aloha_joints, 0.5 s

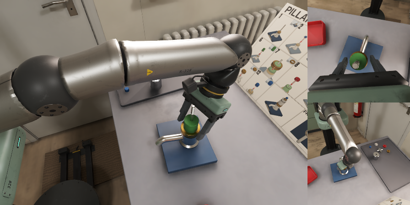R joints 7 71 18 33 -24 103 -14, 675 -57 96, -42 -13 -90, -29 96 0, 69. Torso joints 481. Base. Camera 527 -292 530, 13 63 -76, 95 -31 -9
[0.128, 1.238, 0.322, 0.583, -0.419, 1.790, -0.245, 0.63, 0.481, 0.000, 0.000, 0.000]

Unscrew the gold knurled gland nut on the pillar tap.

[0.134, 1.249, 0.321, 0.561, -0.396, 1.806, -0.188, 0.40, 0.481, 0.000, 0.000, 0.000]
